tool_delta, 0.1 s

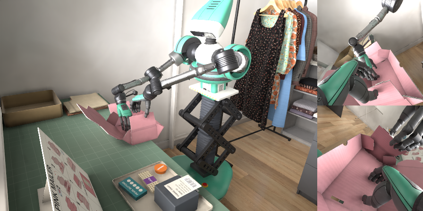R -159 663 1236, -1 100 -1, 49 0 -87, 48, tips 15 15 124, 21 77 125, 4 80 125, -13 80 122, -27 82 109. L -73 536 1162, -8 99 7, 66 10 -74, 49, tips 15 -15 124, 21 -79 125, 4 -79 125, -13 -80 122, -27 -82 109. Base. Camera 1440, 1 39 92, 100 -3 0

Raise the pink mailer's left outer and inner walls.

R502495518502501500499t501502500i500501500m500499501r500500500l500500500 L497491508501500500499t500499500i500499500m500500500r500500500l500500500 B500500500
